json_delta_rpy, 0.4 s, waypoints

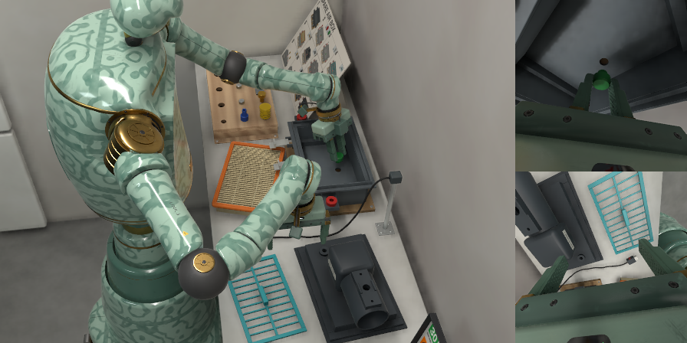R 391 -310 219, 1 0 -100, -100 -5 -1, 110. L 558 92 88, 21 -25 -94, 76 65 0, 26. Base. Camera 245 -1229 1397, 4 70 -72, 100 -7 -1

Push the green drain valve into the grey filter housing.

{"right": {"position": {"x": -0.5, "y": 0.6, "z": 0.3}}, "left": {"position": {"x": 3.3, "y": -0.2, "z": -13.2}, "rotation": {"roll": -0.5, "pitch": -0.2, "yaw": 0.9}, "grip": 0.14}}
